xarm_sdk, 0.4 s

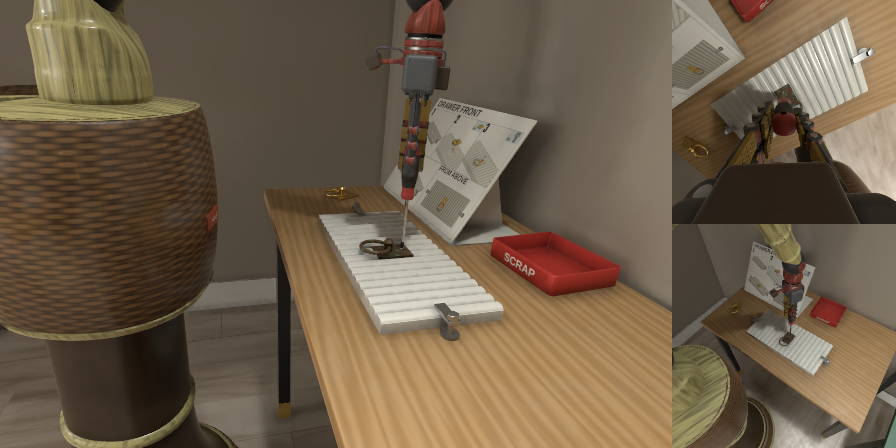R 545 69 180, -1 0 -100, -20 -98 0, 31. Base. Camera 430 -694 358, -2 93 -37, 100 3 4
arm.set_servo_cartesian([545.2, 68.7, 180.1, -179.8, 0.4, -11.6])
arm.set_gripper_position(199)
base.move(0.0, 0.0, 0.0)

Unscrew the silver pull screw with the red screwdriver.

arm.set_servo_cartesian([547.9, 67.8, 178.5, -179.8, 0.3, 43.0])
arm.set_gripper_position(1)
base.move(0.0, -0.1, 0.0)
